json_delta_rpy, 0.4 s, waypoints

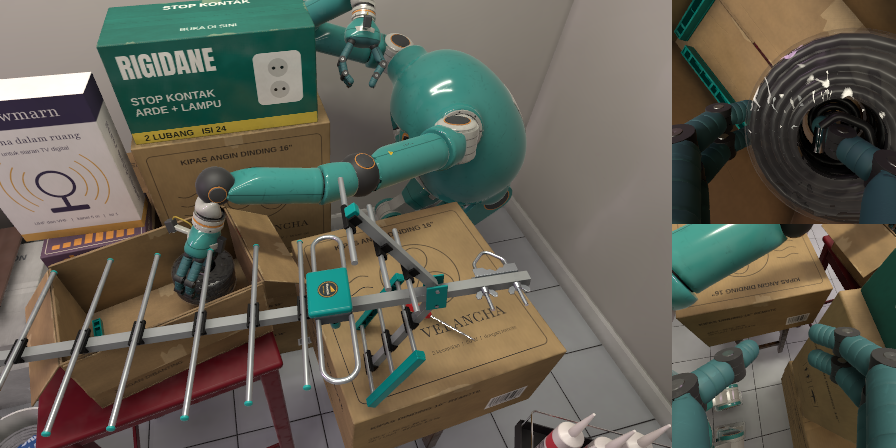R 310 85 307, 21 70 -68, 98 -17 13, 39, tips 0 -29 145, 12 27 146, -12 27 147. L 768 455 103, 37 21 -91, -45 -82 -37, 43, tips 0 31 145, 12 -29 146, -12 -28 146. Camera 611 1052 865, -16 -66 -73, -97 24 0

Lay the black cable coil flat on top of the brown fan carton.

{"right": {"position": {"x": -0.2, "y": -0.4, "z": 0.0}, "grip": 0.32, "thumb": {"thumb_x": 0.0, "thumb_y": -0.2, "thumb_z": 0.0}, "index": {"index_x": 0.0, "index_y": 0.1, "index_z": 0.0}, "middle": {"middle_x": 0.0, "middle_y": 0.3, "middle_z": 0.1}}, "left": {"position": {"x": -4.9, "y": -12.9, "z": 133.2}, "rotation": {"roll": 3.6, "pitch": -7.1, "yaw": -2.1}, "grip": 0.22, "thumb": {"thumb_x": 0.0, "thumb_y": -31.3, "thumb_z": -12.0}, "index": {"index_x": 0.0, "index_y": 23.1, "index_z": -7.2}, "middle": {"middle_x": 0.0, "middle_y": 22.1, "middle_z": -7.2}}}
